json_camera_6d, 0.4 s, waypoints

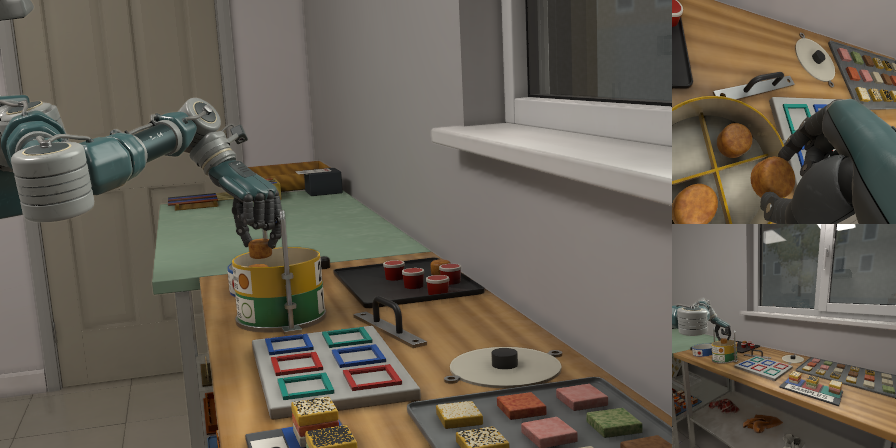R -127 26 1441, 7 98 19, 86 3 -50, 19, tips 15 23 124, 15 71 125, 6 43 69, -10 41 61, -22 40 55. Base. Camera 1272, -7 -98 -18
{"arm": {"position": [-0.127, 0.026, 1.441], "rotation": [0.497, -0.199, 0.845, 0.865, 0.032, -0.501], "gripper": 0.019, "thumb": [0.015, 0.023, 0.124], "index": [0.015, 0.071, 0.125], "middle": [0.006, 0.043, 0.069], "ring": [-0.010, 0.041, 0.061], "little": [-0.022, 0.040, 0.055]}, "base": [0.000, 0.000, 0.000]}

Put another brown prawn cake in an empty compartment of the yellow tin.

{"arm": {"position": [-0.124, 0.062, 1.447], "rotation": [0.497, -0.198, 0.845, 0.865, 0.033, -0.501], "gripper": 0.004, "thumb": [0.015, 0.026, 0.123], "index": [0.015, 0.068, 0.124], "middle": [0.006, 0.043, 0.069], "ring": [-0.011, 0.041, 0.061], "little": [-0.021, 0.040, 0.055]}, "base": [0.000, 0.000, 0.000]}
